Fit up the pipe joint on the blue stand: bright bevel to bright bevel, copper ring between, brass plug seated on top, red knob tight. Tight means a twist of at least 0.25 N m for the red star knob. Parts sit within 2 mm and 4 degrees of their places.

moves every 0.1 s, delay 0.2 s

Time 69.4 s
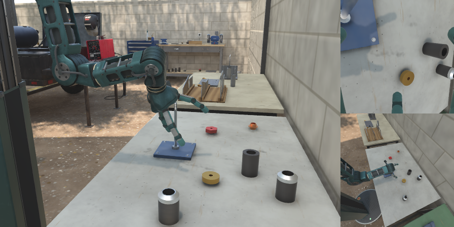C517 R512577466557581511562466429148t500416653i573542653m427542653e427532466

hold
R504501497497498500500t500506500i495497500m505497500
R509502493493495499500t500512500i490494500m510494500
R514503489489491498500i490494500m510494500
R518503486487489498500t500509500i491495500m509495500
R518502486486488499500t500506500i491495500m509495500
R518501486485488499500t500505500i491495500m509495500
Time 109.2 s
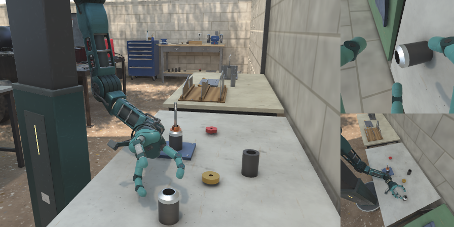C517 R492587402522536409541581542097t500443652i549529652m450529653e443554504

hold
hold
hold
R502503493
R504507486
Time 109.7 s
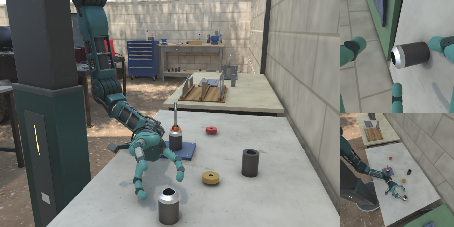C517 R492588402522536409541581542097t500443652i549529652m450529653e443556504

R505509482
R505509482t500503500i497498500m502499500
R505508482t500509500i493496500m507496500
R505507485t500512500i489494500m510494500
R503507491t500512500i489494500m510494500
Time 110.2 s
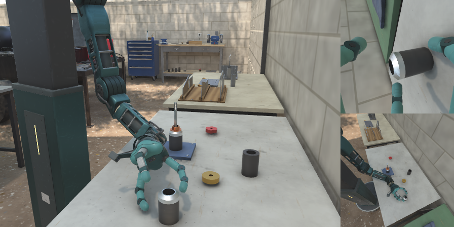C517 R494592394522536409541581542095t500444652i548528652m451528653e448553498

R500506497500500500500t500511500i490494500m510494500
R499505500t500511500i490494500m499501500
R499505500t500512500i490494500
R499505500t500512500i490494500
R500504500t500512500i490494500
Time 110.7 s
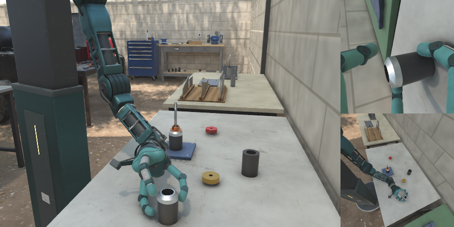C517 R495595391523536409541581542066t500463652i534519652m458524653e453551492

R500505500t500512500i490494500
R501504500t500512500i489494500
R500505500t500501500i496497500m501500500
R501504500t500504497i494497496m509495498
R501503500t500508495i490494493m519489496
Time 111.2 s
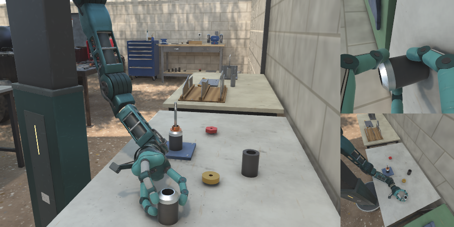C517 R494597391522536409541581542046t500479653i520512653m456525653e454550490

Rt500510495i489493493
Ri488493493m520489496
Rt500509495i487492493m522487495
Rt500509495i487492493m524487494
hold
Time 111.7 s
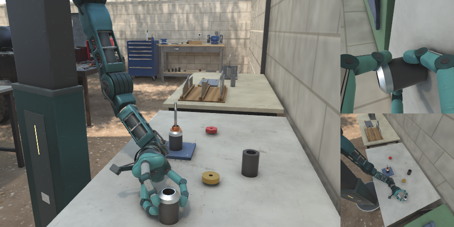C517 R495598391522536409541581542041t500482650i516509650m457525652e456549488

Rt500508497i488494494m523487495
R500499501i488494494
R500490502t500507497i488494495
R499480503i488494495
R499471504i489495495
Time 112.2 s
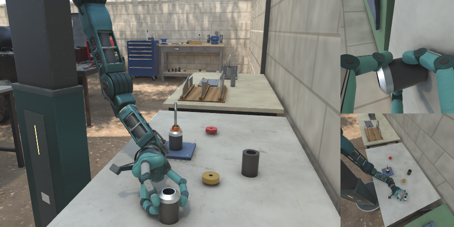C517 R495598391522536410541581542038t500484650i515509649m457525652e455549488

R499469505t500504498i491496495m524487494
R499478505i491497495m524487494
Ri490497495m524487494
Ri490498495m524487494
R500498500i490498496m524487494
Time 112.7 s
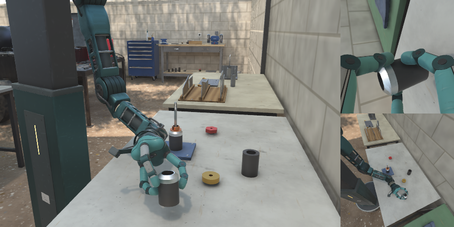C517 R494587393522536410540581543036t500486649i513508649m457525652e448553497

Ri490498496m524487494
Rt500503499i490499496m524487494
R499498501500500498500i490499496m524487494
R500496504500500494500i489499495m525487493
R501493508500500489500t499504498i489500495m525487493
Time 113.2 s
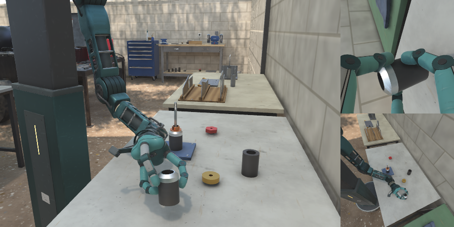C517 R494587393522536409541581542037t500485649i513508649m457525652e448553498

R503489512501500484500t499504498i489500495m525487493
R503487513502500481500t499504498i489500495m524487493
R502486514502499480500i489501496m524487494
R502487514502499480500t499503499i489501496m524487494
R503487514502499480500t499503499i489501496m524487494
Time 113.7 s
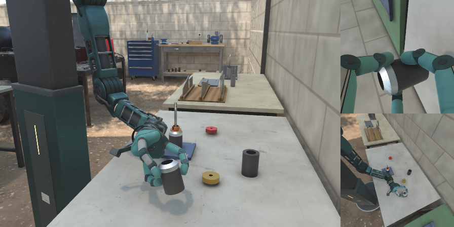C517 R496583398530531410558568544037t500485649i513508649m457525652e445555501

R503486513502499480500t499503499i489501496m524487494
R503486514502499480500t499503498i489502496m525487493
R503486514502498480500t499503498i489502496m525487493
R504486514502498480500t499503498i489502496m525487493
R503486514502499481500t499503499i489502496m524487494
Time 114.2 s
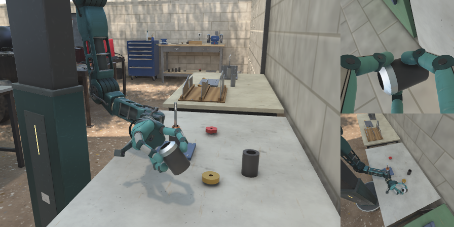C517 R498576405542522412577543547037t500485649i514508649m457525652e440556507

R504485514502499481500t499503499i489502496m524488494
R503486514502498480500t499503499i489502496m524488493
R503486515502498480500t499503499i489502496m525487493
R503485516502498480500t499503498i489503496m525487493
R504485516502498481500t499503498i489503496m524488493
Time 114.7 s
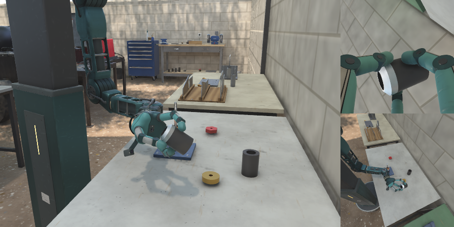C517 R500569412550508414585512550037t500485649i514508649m457525652e436557512

R504484516502498481500t499503499i489503497m524488494
R504484517502499481500t499503499i489503497m524488494
R505483518503499480500t499503499i489503497m524488494
R506483519503498480500t499503498i489503496m524487493
R505482519502498481500t499503498i489503496m525487493
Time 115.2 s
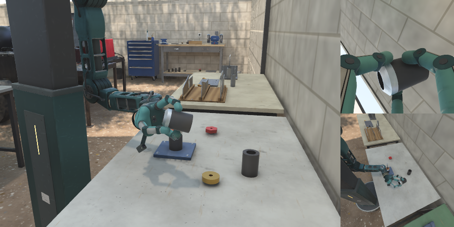C517 R502561421552494415583481552038t500484650i514508649m458524652e432557515

R505481520502498481500t499503499i489503497m524488494
R507480520502498480500t499503499i489503497m524488494
R508480521503498480500t499503499i489503497m524488494
R508480522503499481500t499503499i489503497m524488494
R508480523503499481500t499503499i489503497m524488494
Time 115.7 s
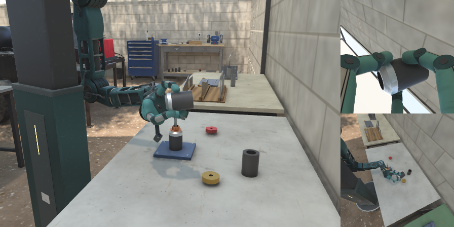C517 R505552431550479416569452553038t500484650i515508649m458524652e429557517

R508480523503498481500t499503499i489503497m524488494
R508480524503498481500t499504498i489502497m524488494
R508481525504499481500t499504498i489503497m524488494
R509483526504499481500t499504498i489503497m524488494
R508486526504499481500t499504498i489503497m524488494
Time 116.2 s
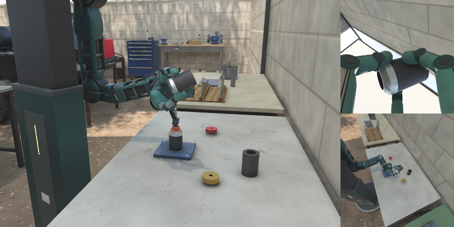C517 R509542443543468415547428551038t500484650i515508649m458524652e429557516

R508488527504499481500t499504498i489503497m524488494
R507491527504499481500t499504498i489503497m524488494
R506493528504499481500t499504499i490503497m524488494
R504495529503499482500t499504499i490503497m524488494
R503498529503499482500t499504498i490503497m524488494
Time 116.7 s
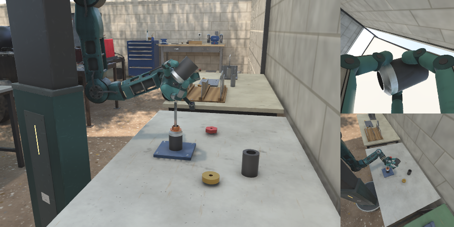C517 R513536457532462413519413545038t500484650i514508649m458524652e433557516

R502502529503499481500t499504498i490503497m524488494
R500507528503499481500t499504498i490503497m524488494
R499510528502498481500t499504498i490503497m524488494
R497514526502498481500t499504498i490503497m524488494
R495518525502497481500t499504498i490503497m524488494
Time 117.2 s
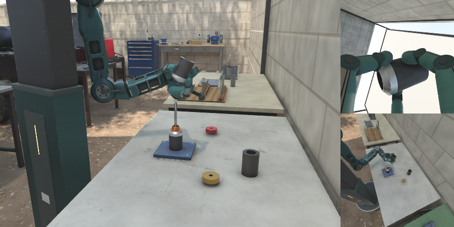C517 R514538472519458411488409541038t500484650i514508649m458524652e437557517

R493521523502497481500t499504498i490503497m524488494
R493523522501496482500t499504498i490503498m524488494
R493522518501496485500t499504498i491503498m524488494
R494518513501496488500t499504498i491503498m524488494
R496509507501498493500t499504498i491503497m524488494
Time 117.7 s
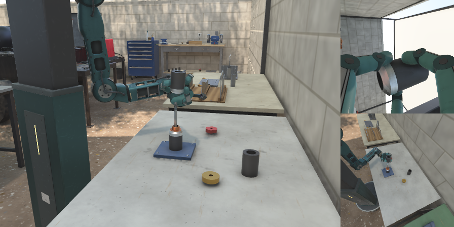C517 R511548485509455411456418537038t500484650i514508649m458525652e437557518

R498502502501499498500t499504498i490503497m524488494
Rt499504498i491503497m524488494
Rt499504498i491503498m524488494
Rt499504498i491503498m524488494
Rt499504498i491503498m524488494
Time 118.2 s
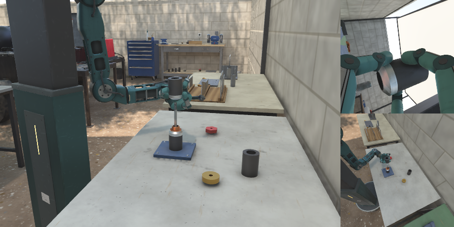C517 R510552487508456411448422534038t500484650i514508649m457525652e436557518

Rt499504499i491503498m524488494
R499498499t499504499i491503498m524487494
Rt499504498i491503497m524487494
Rt499504498i491503498m524487494
Rt499504498i491503498m524487494
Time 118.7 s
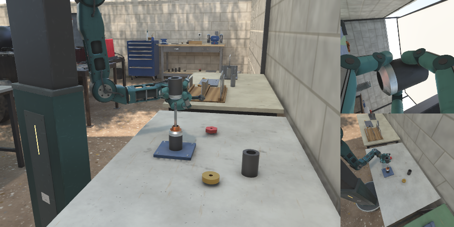C517 R510552487508456411448422534038t500484650i514508649m457525652e436557518

Rt499504498i491503498m524487494
R500504501499500502500t499504498i491503498m524487494
R500514501499500504500t499504498i491503497m524487494
R501526501t499504498i491503497m524487494
R501537501t499504498i491503497m524487494
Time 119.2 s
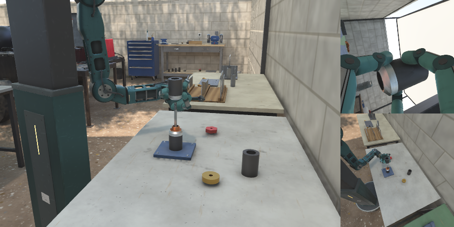C517 R510553487509455411449421535038t500484650i514508649m457525652e436557518

R500541500500500501500t499504498i491503498m524487494
R499540500t499504498i491503498m524487494
R499532499t499504498i491503498m524487494
R500522499t499504498i491503498m524487494
R499514499t499504498i491503498m524487494
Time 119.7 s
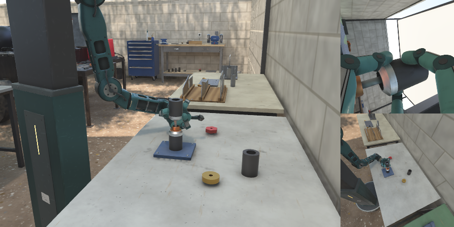C517 R510571488509455411451420535038t500484650i514508649m457525652e441557520

R499511500t499504498i491503498m524487494
R500509500t499504498i491503498m524487494
Rt499504498i491503498m524487494
Rt499504498i491503498m524487494
Rt499504498i491503498m524487494
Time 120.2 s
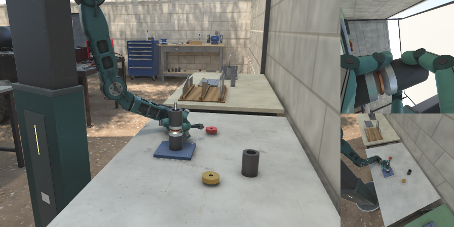C517 R510580487510455411451420535038t500484650i514508649m457525652e445556522

Rt499504498i491503498m524487494
R500500500500500500500t499502499i496501499m512493498
Rt500499500i499500500m500500501
Ri501500500m499500500
Rt500498500i502501500m499500500
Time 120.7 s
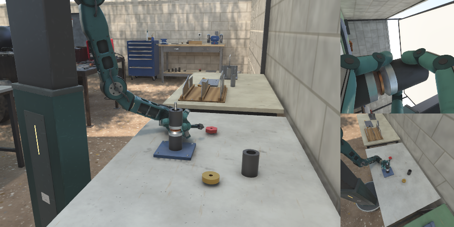C517 R510580488510455411451420535038t500484650i514508649m457525652e445556522

Rt500498500i503502500m500500499
Rt500497500i503502500m499501500
Rt500485502i515509502m494504500
Rt500476502i522512502m489507500
R499496506t500473502i524514502m486508500
R497491515t500476501i521512502m484509501
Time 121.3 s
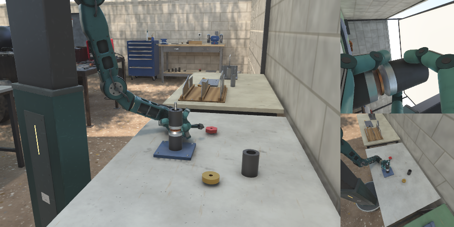C517 R510580487510455411451420535045t500480650i517510649m454526652e445556522

R497486522501500500500t500501500i499500501m510494500
R499485525503500498500t500505500i496498500m511494500
R503486524508501497500t500511500i491495500m509495500
R509489520513501495500m505497500
R514492515516501494500m508496500
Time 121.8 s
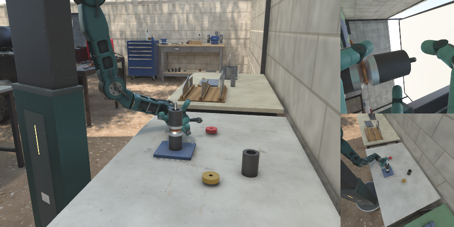C517 R509575495509457410450420533082t500456652i538522653m448530653e444556524

R517496510517501494500m510494500
R520498505518501495500m510494500
R522500500518500495500m510494500
R524501495518500495500t500503499i496497499m502499499
R524503489518501496500t500508498i490494497m507496498
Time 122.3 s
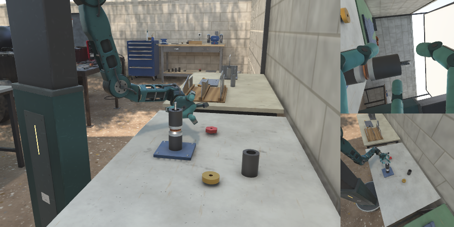C517 R515572502505479402444418514069t500461653i534520653m457525653e448555527

R524504483518502496500t500499500i500500499m503498500
R523504478518502495500t500497501i503502501
R521505473518502494500
R519505469518502494500
R515505466518503494500
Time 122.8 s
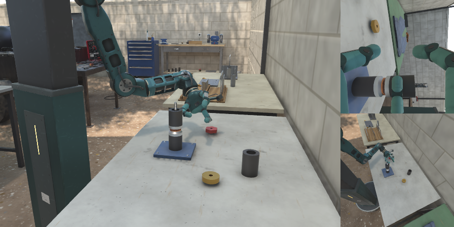C517 R528575496502515401436424487058t500463652i531518651m466520652e455553526

R510505464518504494500
R506505463517504494500
R503506462517504494500
R500507461517504494500
R496508460517504494500
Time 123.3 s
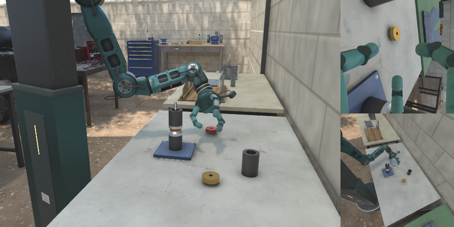C517 R535579478499545411427439470061t500461653i533519653m466520653e458553518

R494508460517503494500
R493510460518503493500
R493510460517504493500
R493511461517504493500
R492511463517504493500
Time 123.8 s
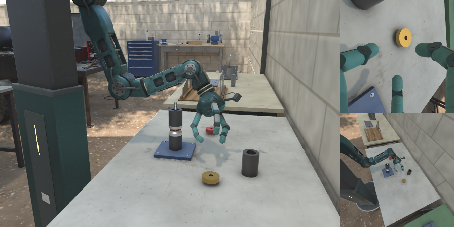C517 R533584458501570429419459459061t500461653i533519653m466520653e457553509

R492511465517503492500
R492510470517503492500
R493509474517503492500
R494508480516502492500
R495506486516501491500
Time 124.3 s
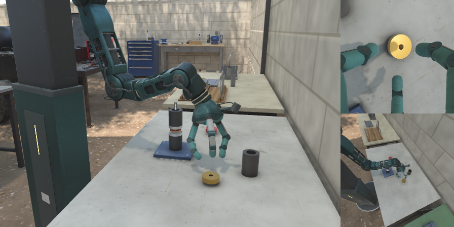C517 R529590440507588453412484455061t500461653i533519653m466520653e457551497

R496504491515501492500
R498501494513501493500
R499500496508500495500
R499499498504500497500
hold
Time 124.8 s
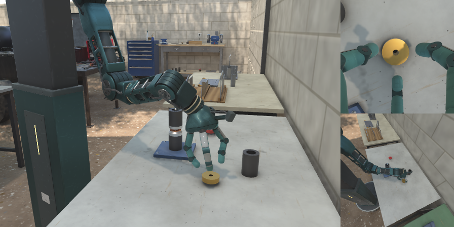C517 R527593434520596478410509457061t500461653i533519653m466520653e456548487

hold
hold
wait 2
R500501500
hold
R500501501
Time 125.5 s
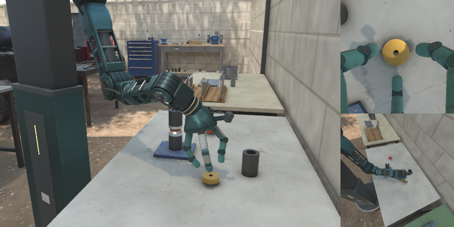C517 R527593433522596481411512457061t500461653i533519653m466520653e456548486

hold
hold
R502505498502500503500
R504511497505500506500
R505515497505500507500
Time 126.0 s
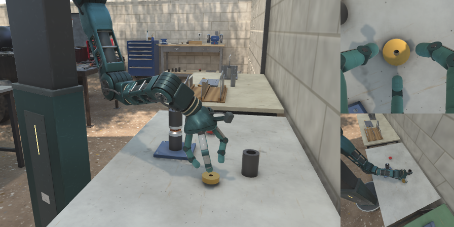C517 R527593434522596482410512457061t500461653i533519653m466520653e456548487

R504516498504500506500
R502515499503500503500
R501514500
R499509500500500500500
hold
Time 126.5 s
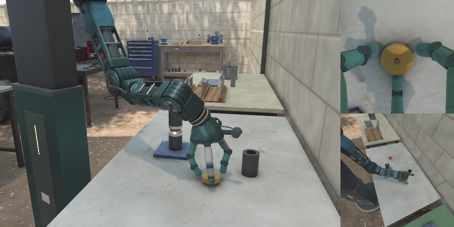C517 R529601432513599489410507458061t500461653i533519653m466520653e462544481

hold
Rt500503500i497498500m503499500
Rt500509500i492496500m507496500
Rt500513500i489494500m511494500
Rt500512500i490494500m511494500
Rt500503499i496498499m504498499
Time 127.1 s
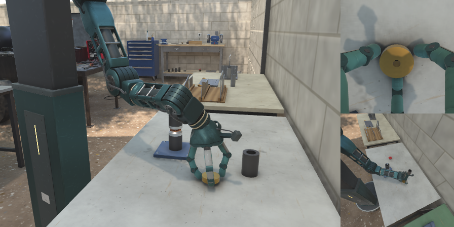C517 R529603432513599489410507458051t500466653i529517653m470517653e462543481

Rt500505497i493496496m507496496
Rt500508495i490494494m511494494
Rt500508497i491495496m510494496
Rt500508497i491495496m510494496
Ri491495497
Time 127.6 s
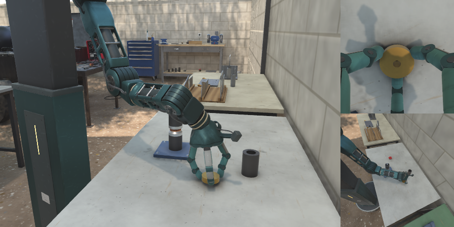C517 R529603432513599489410507458044t500470652i526515652m473516652e462543481

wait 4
R500498500
hold
hold
hold
R500497500
R500490500e500492500
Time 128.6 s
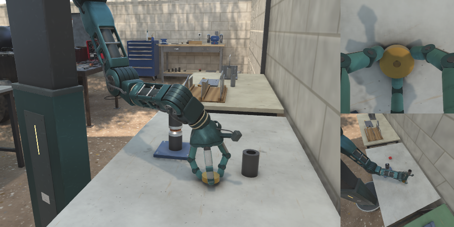C517 R529603432513599489410507458044t500470652i526515652m473516652e462543481

R500482500e500483500
R500474500e500477500
R500470501e500477500
R500473501e500478500
R500477500e500478500
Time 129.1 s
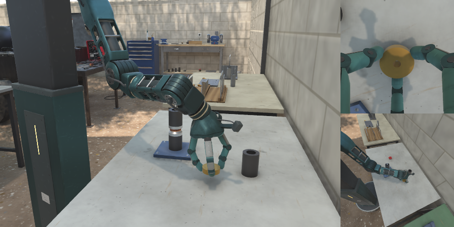C517 R529594432513598489410507458044t500470652i526515652m473516652e462538481

R499480500e500479500
R500482500e500478500
R499490500e500484500
hold
hold
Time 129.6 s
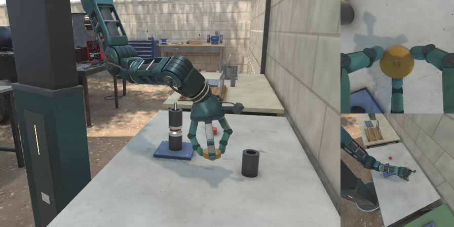C517 R529584433513599489410507458044t500470652i526515652m473516652e462527481

hold
Rm510493497
R500498501m510493496
R497492510500498499500m510493496
R494485522499496498500m510493496
R489478533499495497500m510493496
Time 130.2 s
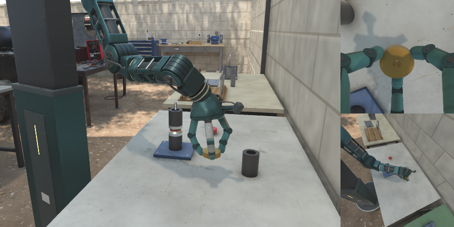C517 R529584432513599489410507458044t500470652i526515652m473516652e462525481

R484474538499495496500m510493496
R482473540499495497500m510493496
R482473540499495498500m510493496
R481473540m510493496
R481473540500497500500m510492496
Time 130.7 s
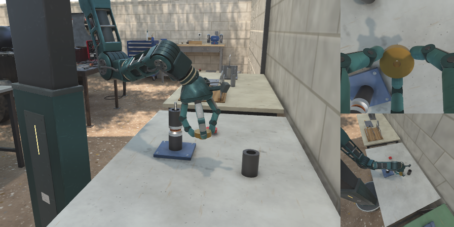C517 R523573448519597488414511451044t500470652i526515652m473516652e452533493

R481475540500497501500m510492496
R480477541501498502500m510492496
R479480543502498503500m510492496
R480483543502497505500m510492496
R482487537502497505500m510492496
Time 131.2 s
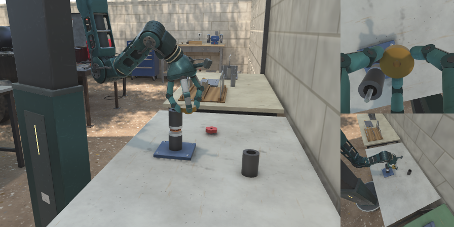C517 R513560469519597488416510446044t500470652i526515652m473516652e443537505

R484490530502497504500m510492496
R490495519m510492496
R496498507m510492496
Rm510492496
R500499499m510492496
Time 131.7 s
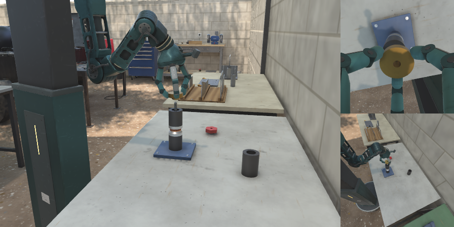C517 R505554487514599491419506442044t500470652i526515652m473516652e438538511

R500499500500500501500m510492496
Rm510492496
R500501500m510492496
R501506501m510492496
R501511501m510492496
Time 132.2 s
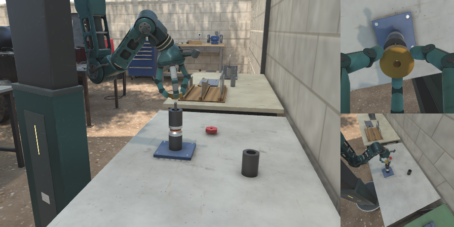C517 R504554487513599491418506442044t500470652i526515652m473516652e439538511

R501513501m510492496
R500513500m510492496
R500514500m510492496
R500515500i492494497m510492496
R500516500i492494497m509492496
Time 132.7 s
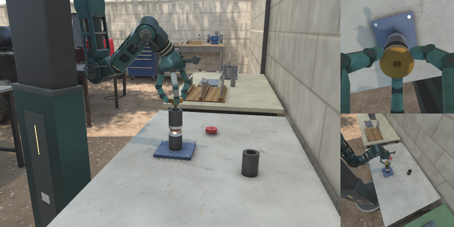C517 R505560487513599492418505442044t500470652i526515652m473516652e436538513

R499513500i492494497m509491496
R499507500i492494497m510491496
Rt500507498i492494497m509491496
R500503500i492494497m509492496
Ri492494497m509492496
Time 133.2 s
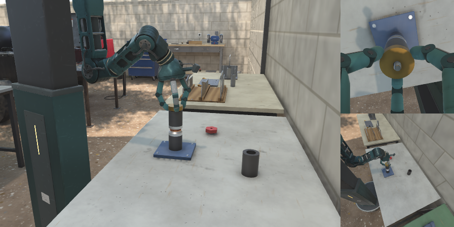C517 R505566487513599491419506442044t500470652i526515652m473515652e433538514

Rt500512496i485491494m515488493
Rt500521491i475485487m525483486
Rt500524489i471482483m529480483
R500503500m529480483
R500505500m529481484
R500506500i472483484m529481483
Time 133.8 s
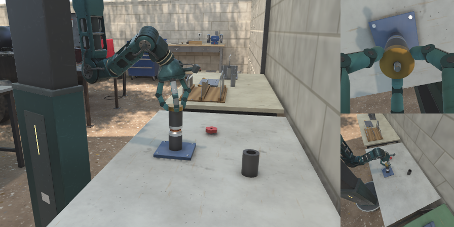C517 R505566487513599491418506442042t500471651i525514651m474515651e433538515

R500506501i472483484m529481484
Ri472483484m528481484
R500505500i471483484m528481484
R500502500i471482484m528481484
R500500500i471483484m528481484
